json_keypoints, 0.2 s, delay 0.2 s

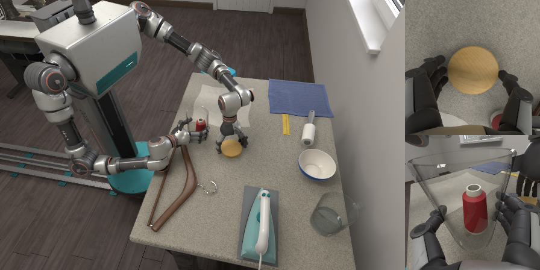R 490 48 79, 29 93 -21, 96 -29 0, 93, tips 0 -59 145, 23 50 146, 0 51 146, -23 51 146. L 662 49 30, 17 -14 -97, -61 -79 0, 100, tips 0 60 145, 23 -58 147, 0 -58 147, -23 -58 147. Camera 903 -618 944, -33 56 -76, 88 48 -3
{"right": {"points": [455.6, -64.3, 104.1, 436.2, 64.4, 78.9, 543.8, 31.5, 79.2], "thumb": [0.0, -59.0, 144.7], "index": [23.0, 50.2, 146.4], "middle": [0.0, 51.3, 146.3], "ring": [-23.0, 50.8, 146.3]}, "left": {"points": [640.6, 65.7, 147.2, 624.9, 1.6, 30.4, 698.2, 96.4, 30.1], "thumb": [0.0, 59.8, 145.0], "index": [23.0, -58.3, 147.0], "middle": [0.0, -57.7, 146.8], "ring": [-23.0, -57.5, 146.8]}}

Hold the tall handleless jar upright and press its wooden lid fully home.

{"right": {"points": [455.9, -64.7, 103.7, 443.5, 61.8, 78.8, 536.9, 33.2, 78.8], "thumb": [0.0, -30.8, 144.8], "index": [23.0, 34.0, 145.5], "middle": [0.0, 33.6, 145.5], "ring": [-23.0, 33.6, 145.4]}, "left": {"points": [640.3, 65.6, 145.2, 624.4, 0.9, 28.4, 698.7, 97.1, 28.2], "thumb": [0.0, 65.7, 145.0], "index": [23.0, -40.4, 147.0], "middle": [0.0, -55.8, 146.7], "ring": [-23.0, -38.6, 146.8]}}
